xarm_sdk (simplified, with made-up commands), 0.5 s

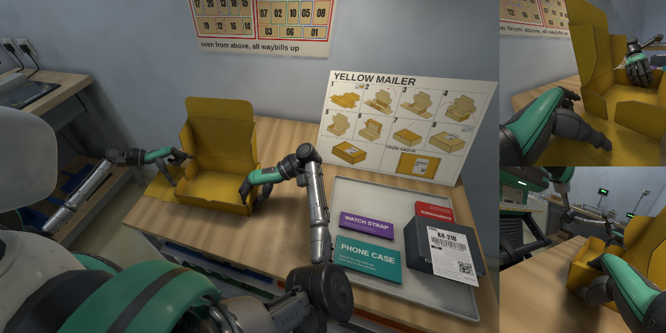R 446 -147 808, -42 23 -88, -14 94 32, 5, tips 12 38 124, 21 59 124, 5 59 123, -12 56 120, -27 64 109. L 510 134 804, 0 -67 -75, -80 44 -39, 69, tips 38 9 122, 15 -106 124, 6 -44 74, -10 -40 66, -21 -39 59. Base. Camera 102 -327 1392, 61 30 -73, 35 -93 -9
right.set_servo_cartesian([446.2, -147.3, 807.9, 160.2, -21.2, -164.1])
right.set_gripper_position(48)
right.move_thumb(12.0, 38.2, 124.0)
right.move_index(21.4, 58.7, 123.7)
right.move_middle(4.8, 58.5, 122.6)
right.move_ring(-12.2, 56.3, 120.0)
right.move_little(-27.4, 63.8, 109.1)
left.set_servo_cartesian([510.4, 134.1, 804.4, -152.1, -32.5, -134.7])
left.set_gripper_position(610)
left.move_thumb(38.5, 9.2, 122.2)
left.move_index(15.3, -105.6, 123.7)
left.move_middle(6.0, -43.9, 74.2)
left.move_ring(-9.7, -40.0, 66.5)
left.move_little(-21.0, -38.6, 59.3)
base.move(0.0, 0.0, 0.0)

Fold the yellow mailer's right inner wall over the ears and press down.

right.set_servo_cartesian([447.1, -148.1, 787.9, 157.6, -25.7, -166.2])
right.set_gripper_position(0)
right.move_thumb(21.7, 81.0, 98.1)
right.move_index(19.7, 42.2, 116.7)
right.move_middle(4.7, 55.4, 120.6)
right.move_ring(-12.2, 57.4, 119.9)
right.move_little(-27.5, 62.4, 109.1)
left.set_servo_cartesian([511.0, 131.7, 787.1, -150.3, -30.7, -136.0])
left.set_gripper_position(691)
left.move_thumb(13.1, 18.4, 119.5)
left.move_index(15.2, -104.9, 124.0)
left.move_middle(6.2, -43.1, 74.0)
left.move_ring(-9.7, -40.1, 66.8)
left.move_little(-21.2, -38.6, 58.6)
base.move(-0.1, 0.2, 0.0)
